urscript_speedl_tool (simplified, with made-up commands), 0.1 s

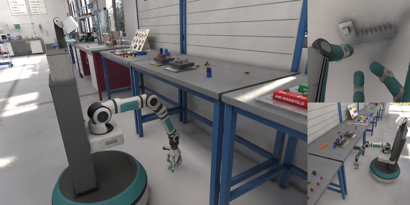R 111 1092 1431, 1 100 0, 100 -1 8, 37, tips 0 -26 147, 113 -37 129, 16 21 147, -15 22 146, -113 -37 129. Base. Camera 1150, -2 35 93, 100 6 0

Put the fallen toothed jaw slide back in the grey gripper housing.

speedl(in_tool([0.010, -0.002, 0.000, 0.04, 0.07, 0.32]), a=5)
rq_move(195)
set_thumb([0.000, 0.000, 0.000])
set_index([0.000, 0.000, 0.000])
set_middle([0.000, 0.000, 0.000])
set_ring([0.000, 0.000, 0.000])
set_little([0.000, 0.000, 0.000])
set_base([0.000, 0.000, 0.00])
